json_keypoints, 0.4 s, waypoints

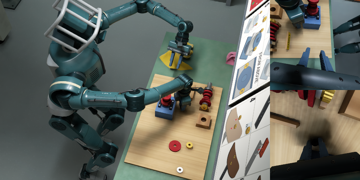R 563 -35 885, 0 -1 -100, 37 -93 1, 21. L 502 138 1004, -17 -52 -84, -95 32 0, 31. Base. Camera 558 -1147 2521, -13 58 -80, 99 16 -4
{"right": {"points": [563.4, -33.5, 1004.6, 555.3, -15.9, 884.4, 570.5, -53.9, 884.8]}, "left": {"points": [523.1, 200.1, 1104.1, 478.1, 146.1, 1003.6, 526.2, 129.9, 1003.6]}, "base": [0.0, 0.0, 0.000]}

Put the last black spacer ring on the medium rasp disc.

{"right": {"points": [574.8, -28.8, 1148.4, 568.5, -15.7, 1028.3, 580.1, -44.6, 1028.6]}, "left": {"points": [523.1, 200.2, 1104.1, 478.1, 146.2, 1003.6, 526.2, 130.0, 1003.6]}}
